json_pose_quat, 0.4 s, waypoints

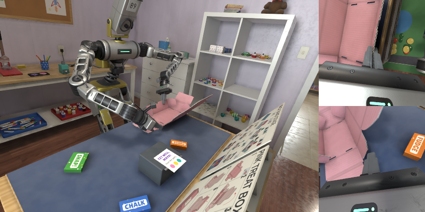R 590 -160 52, 25 80 -55, 95 -30 0, 0. L 405 97 51, 41 -49 -77, -88 0 -47, 3. Base. Camera 1021 -754 494, -55 73 -41, 76 64 11
{"right": {"position": [0.590, -0.160, 0.052], "rotation": [0.283, -0.710, -0.518, -0.383], "gripper": 0.000}, "left": {"position": [0.405, 0.097, 0.051], "rotation": [0.009, 0.621, -0.706, 0.342], "gripper": 0.003}, "base": [0.000, 0.000, 0.000]}

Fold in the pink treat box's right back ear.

{"right": {"position": [0.586, -0.114, 0.040], "rotation": [0.280, -0.709, -0.520, -0.386]}, "left": {"position": [0.405, 0.097, 0.050], "rotation": [0.011, 0.620, -0.706, 0.342], "gripper": 0.000}}
